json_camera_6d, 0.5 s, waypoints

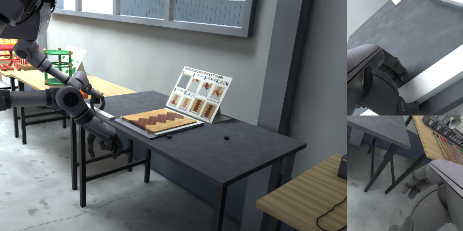R -234 129 1078, -7 95 30, 97 0 23, 56, tips 15 11 124, 24 82 125, 5 82 125, -11 40 66, -27 38 59. L -459 -37 1941, -6 95 32, -73 17 -66, 34, tips 15 -22 125, 23 -71 125, 5 -71 126, -11 -40 66, -27 -38 60. Base. Camera 613, 7 -95 -30
{"right": {"position": [-0.234, 0.129, 1.078], "rotation": [-0.223, -0.311, 0.924, 0.972, 0.002, 0.235], "gripper": 0.056, "thumb": [0.015, 0.011, 0.124], "index": [0.024, 0.082, 0.125], "middle": [0.005, 0.082, 0.125], "ring": [-0.011, 0.040, 0.066], "little": [-0.027, 0.038, 0.059]}, "left": {"position": [-0.459, -0.037, 1.941], "rotation": [0.677, 0.272, -0.684, -0.733, 0.173, -0.658], "gripper": 0.034, "thumb": [0.015, -0.022, 0.125], "index": [0.023, -0.071, 0.125], "middle": [0.005, -0.071, 0.126], "ring": [-0.011, -0.040, 0.066], "little": [-0.027, -0.038, 0.060]}, "base": [0.000, 0.000, 0.000]}

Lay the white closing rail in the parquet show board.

{"right": {"position": [-0.234, 0.129, 1.078], "rotation": [-0.223, -0.311, 0.924, 0.972, 0.001, 0.235], "gripper": 0.056, "thumb": [0.015, 0.011, 0.124], "index": [0.023, 0.082, 0.125], "middle": [0.005, 0.082, 0.125], "ring": [-0.011, 0.040, 0.066], "little": [-0.027, 0.038, 0.059]}, "left": {"position": [-0.458, -0.047, 1.937], "rotation": [0.677, 0.272, -0.684, -0.733, 0.173, -0.658], "gripper": 0.016, "thumb": [0.017, -0.041, 0.119], "index": [0.022, -0.060, 0.123], "middle": [0.005, -0.062, 0.123], "ring": [-0.011, -0.040, 0.061], "little": [-0.027, -0.038, 0.056]}, "base": [0.000, 0.000, 0.000]}
